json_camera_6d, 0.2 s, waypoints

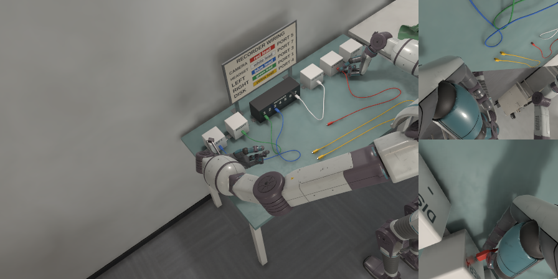R 710 -377 2034, -82 11 56, 42 78 46, 0, tips 13 55 149, 25 73 157, 9 56 79. L 228 50 1617, 82 -37 -45, -58 -44 -69, 11, tips 21 -36 153, 23 -80 155, 9 -54 93. Base. Camera 1560, -19 -59 -79
{"right": {"position": [0.710, -0.377, 2.034], "rotation": [0.384, -0.619, 0.686, 0.424, 0.778, 0.464], "gripper": 0.000, "thumb": [0.013, 0.055, 0.149], "index": [0.025, 0.073, 0.157], "middle": [0.009, 0.056, 0.079]}, "left": {"position": [0.228, 0.050, 1.617], "rotation": [-0.057, -0.818, 0.572, -0.575, -0.442, -0.689], "gripper": 0.011, "thumb": [0.021, -0.036, 0.153], "index": [0.023, -0.080, 0.155], "middle": [0.009, -0.054, 0.093]}, "base": [0.000, 0.000, 0.000]}

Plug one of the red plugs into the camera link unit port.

{"right": {"position": [0.703, -0.383, 2.037], "rotation": [0.378, -0.635, 0.674, 0.429, 0.765, 0.481], "gripper": 0.001, "thumb": [0.025, 0.074, 0.141], "index": [0.030, 0.036, 0.140], "middle": [0.009, 0.055, 0.079]}, "left": {"position": [0.227, 0.049, 1.618], "rotation": [-0.060, -0.818, 0.571, -0.578, -0.439, -0.688], "gripper": 0.010, "thumb": [0.021, -0.036, 0.153], "index": [0.023, -0.080, 0.155], "middle": [0.009, -0.054, 0.092]}, "base": [0.000, 0.000, 0.000]}
